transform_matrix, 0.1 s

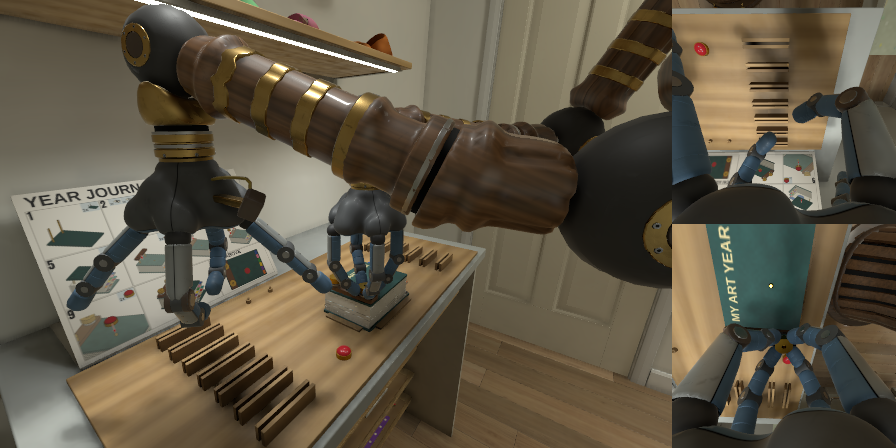R 518 74 894, -1 0 -100, -77 64 1, 19, tips 0 -19 178, 19 0 179, 0 19 179, -19 0 179. L 586 335 956, -1 0 -100, -71 71 1, 38, tips 0 29 163, 146 0 158, 0 -29 163, -146 0 157. Base. Camera 249 504 1168, 59 -75 -30, -79 -61 -1
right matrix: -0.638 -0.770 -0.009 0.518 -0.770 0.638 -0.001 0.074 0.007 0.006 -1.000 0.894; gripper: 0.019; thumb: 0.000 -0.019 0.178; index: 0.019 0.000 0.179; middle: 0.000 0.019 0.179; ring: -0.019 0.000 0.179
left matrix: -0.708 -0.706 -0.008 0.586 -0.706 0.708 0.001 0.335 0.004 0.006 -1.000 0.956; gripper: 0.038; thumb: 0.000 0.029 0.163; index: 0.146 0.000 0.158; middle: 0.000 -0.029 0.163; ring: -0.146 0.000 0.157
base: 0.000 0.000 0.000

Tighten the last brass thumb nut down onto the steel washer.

right matrix: -0.914 -0.405 -0.001 0.518 -0.405 0.914 0.002 0.074 0.000 0.002 -1.000 0.894; gripper: 0.004; thumb: 0.000 -0.007 0.172; index: 0.002 0.000 0.168; middle: 0.000 0.001 0.168; ring: -0.001 0.000 0.169
left matrix: -0.708 -0.706 -0.007 0.586 -0.706 0.708 0.002 0.334 0.004 0.007 -1.000 0.956
